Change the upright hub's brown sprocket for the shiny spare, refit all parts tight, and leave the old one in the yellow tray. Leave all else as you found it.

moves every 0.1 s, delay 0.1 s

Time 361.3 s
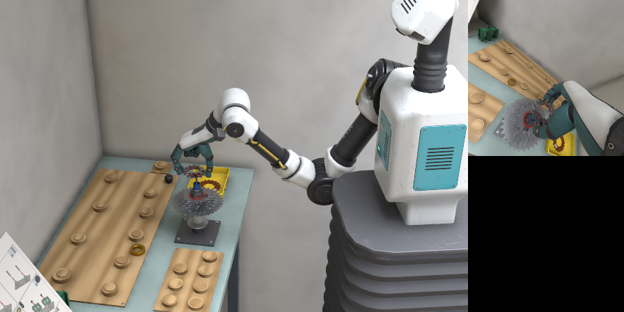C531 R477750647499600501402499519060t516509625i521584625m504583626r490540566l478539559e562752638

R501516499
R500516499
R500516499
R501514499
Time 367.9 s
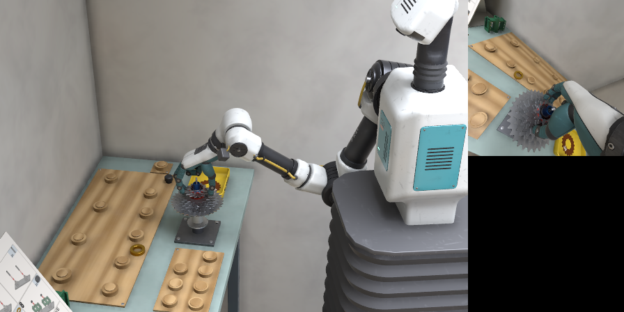C531 R478763647499600501401499515060t517509625i521584625m504583626r490540566l478539559e571755639

hold
hold
R500498499
hold
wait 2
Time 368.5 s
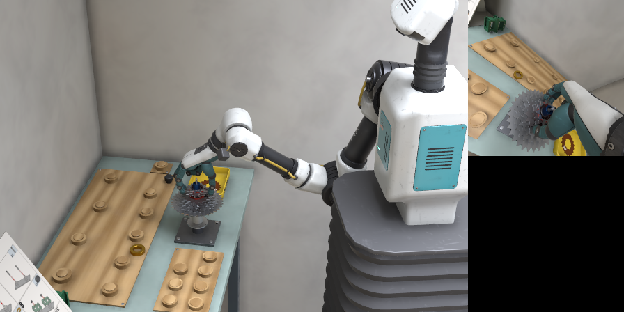C531 R478764647499600501401499515060t517509625i521584625m504583626r490540566l478539559e571755640

R501499499
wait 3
R500498499500499500500
R500499499
R500499499500498500500
R501499498500498500500
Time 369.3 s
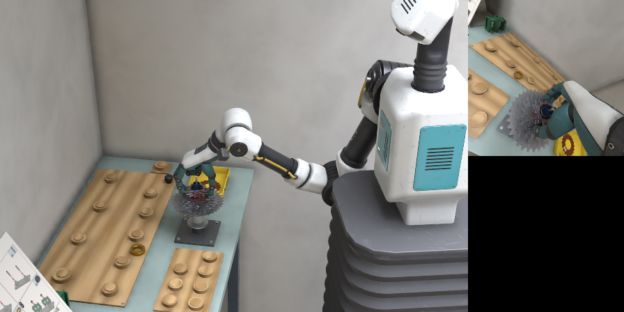C531 R477764647500600501401499514060t517509625i521584625m504583626r490540566l478539559e571754640

R501499498500498500500
R501499499500498500500
hold
R501499500
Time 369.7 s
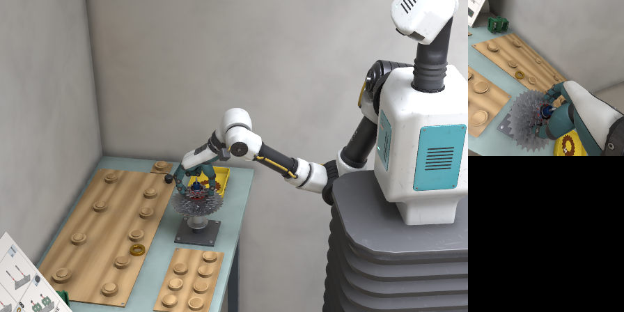C531 R478764647500600501401500511060t517509625i521584625m504583626r490540566l478539559e571754641

R501499499500499500500
R500499499
hold
R501499499
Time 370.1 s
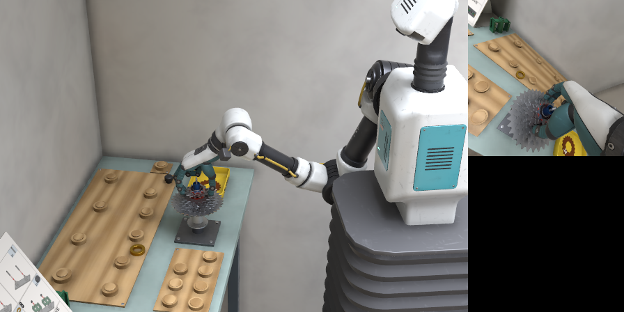C531 R478764647500600501401500510060t517509625i521584625m504583626r490540566l478539559e571754641

hold
hold
hold
R501499499
R501499499500501500500
